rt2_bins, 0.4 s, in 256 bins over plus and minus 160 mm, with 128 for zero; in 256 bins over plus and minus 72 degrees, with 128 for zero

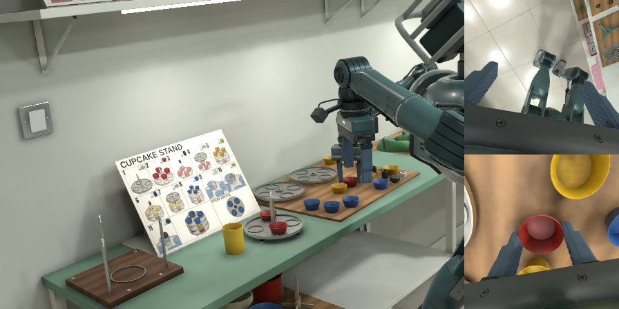R 304 -484 34, 0 0 -100, -97 24 0, 53. L 311 268 302, 0 0 -100, 26 -97 0, 110. Base. Camera 366 1520 689, 16 -95 -26, -98 -14 -10

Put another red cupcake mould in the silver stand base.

0 131 134 163 128 128 128 149 128 128 128 128 128 128 0 128 128 128
